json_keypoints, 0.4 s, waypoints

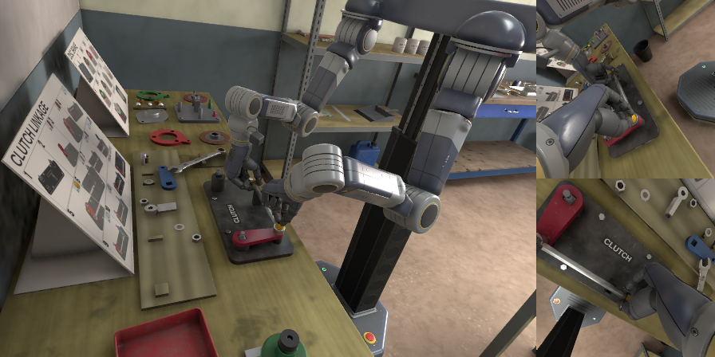R 435 1 43, -66 2 -75, 75 0 -66, 0, tips 14 32 124, 19 49 123, 7 44 64, -9 41 57, -21 40 52. L 434 183 71, 1 -3 -100, 2 100 -3, 0, tips 15 -41 123, 24 -55 126, 6 -53 122, -10 -41 60, -22 -41 54. Base. Camera 743 694 527, -38 -77 -51, -92 36 15
{"right": {"points": [514.0, -1.0, 133.5, 427.4, 0.9, 49.8, 442.4, 0.8, 36.7], "thumb": [13.7, 32.0, 123.6], "index": [19.0, 49.2, 122.5], "middle": [6.8, 43.7, 63.9], "ring": [-9.3, 40.6, 57.1], "little": [-21.2, 40.0, 51.9]}, "left": {"points": [432.8, 186.3, 191.0, 433.9, 193.2, 70.7, 433.5, 173.3, 71.2], "thumb": [14.8, -41.3, 122.7], "index": [24.1, -55.3, 125.8], "middle": [5.6, -53.4, 121.6], "ring": [-10.0, -41.2, 60.0], "little": [-21.8, -40.7, 54.0]}, "base": [0.0, 0.0, 0.000]}

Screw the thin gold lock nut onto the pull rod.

{"right": {"points": [529.3, -3.3, 121.7, 432.6, -1.2, 49.9, 445.8, -1.4, 34.9], "thumb": [22.6, 53.6, 116.6], "index": [18.4, 42.4, 120.1], "middle": [6.7, 44.7, 62.8], "ring": [-9.9, 43.1, 55.7], "little": [-21.3, 41.4, 50.6]}, "left": {"points": [434.6, 187.4, 182.7, 434.6, 194.9, 62.5, 434.3, 174.6, 63.0], "thumb": [16.1, -43.8, 122.4], "index": [23.1, -51.0, 124.3], "middle": [6.1, -56.2, 124.6], "ring": [-10.1, -41.2, 60.2], "little": [-21.4, -40.8, 54.0]}, "base": [0.1, 0.0, -0.001]}
